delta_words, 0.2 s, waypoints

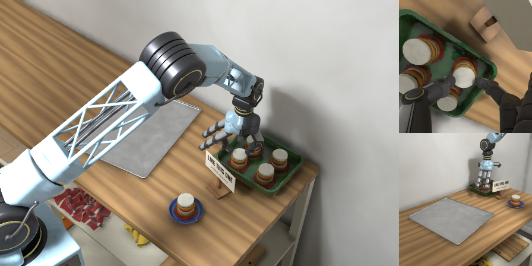R 150 1248 1187, -1 100 1, -98 -1 19, 40, tips 0 -33 175, 30 124 157, 0 31 178, -30 125 157. Base. Camera 2195, 1 70 71, 100 -1 0

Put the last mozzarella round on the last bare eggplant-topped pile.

R up 9 away 1 tipaway 0 open 3t500498501i500499501m500502500r500500500 B500500500
